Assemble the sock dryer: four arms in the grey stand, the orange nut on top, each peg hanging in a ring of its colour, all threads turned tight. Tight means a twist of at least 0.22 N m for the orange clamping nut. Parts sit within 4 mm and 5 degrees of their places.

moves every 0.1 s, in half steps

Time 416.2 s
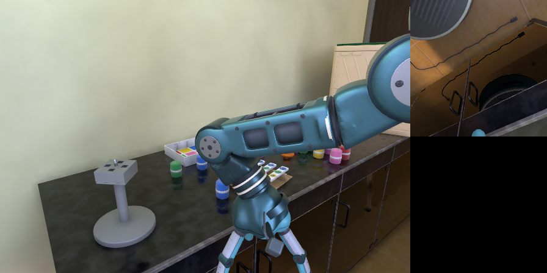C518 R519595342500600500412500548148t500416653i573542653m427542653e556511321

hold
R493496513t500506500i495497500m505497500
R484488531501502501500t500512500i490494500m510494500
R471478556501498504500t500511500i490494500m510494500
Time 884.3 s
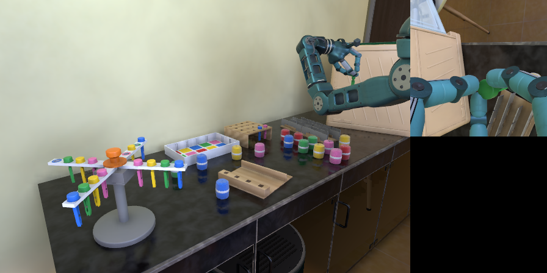C518 R653531530572570504431572497013t500491647i516509651m484509651e609553485

R499498499 B478499562
B476498569
B475498575
R499500499 B473498578
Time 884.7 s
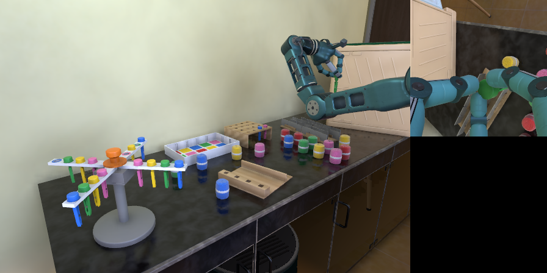C518 R631531522570569518433572483013t500491647i516509651m484509651e597553470

B472498580
B471498583
B471498584
B471497585
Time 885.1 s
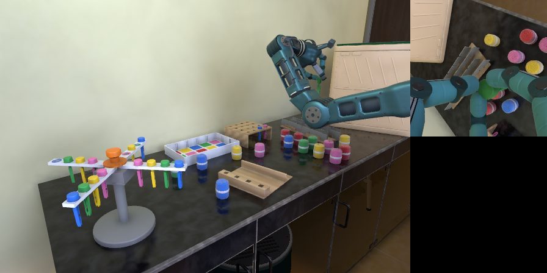C518 R607531507563569534439572467013t500491647i516509651m484509651e587553448

B471497584
B472498581
B473498577
B474498576
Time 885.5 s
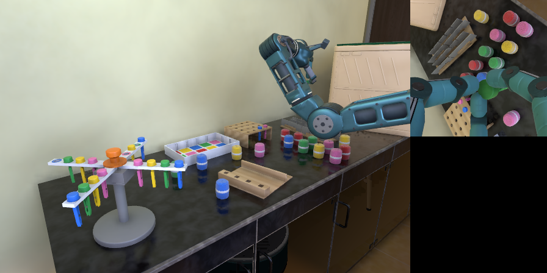C518 R588531487553569548448572454013t500491647i516509651m484509651e583553425

B475498573
B477498566
B479498560
B482498552
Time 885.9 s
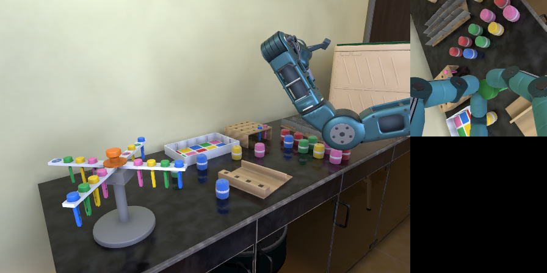C518 R576531466542569558459572444013t500491647i516509651m484509651e584553405

R500500503 B484499545
B487499537
R500500503 B490499530
B493499522
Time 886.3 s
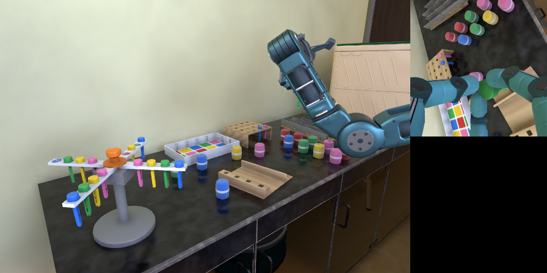C518 R572530455536569563465572440013t500491647i516509651m484509651e586553394

B496499513
R500500503 B501499505
B509499502
R499502501 B521499502
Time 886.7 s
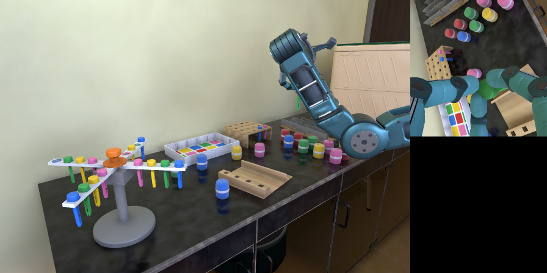C518 R571530453534570563466572439013t500491647i516509651m484509651e585553393

B533499504
B545500506
B554500507
B560500506
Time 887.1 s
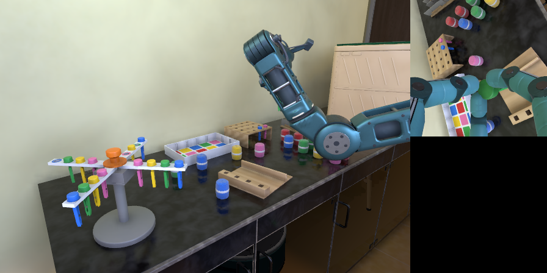C518 R553531453534570563466572439013t500491647i516509651m484509651e568553392

B564501505
B566501506
B566501504
B563501502
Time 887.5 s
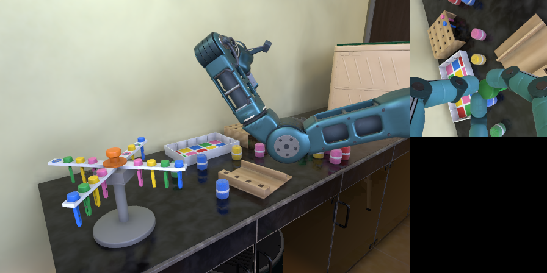C518 R525531451534569563467572439013t500491647i516509651m484509651e540553391

B558501502
B550501502
B540501501
B528501500
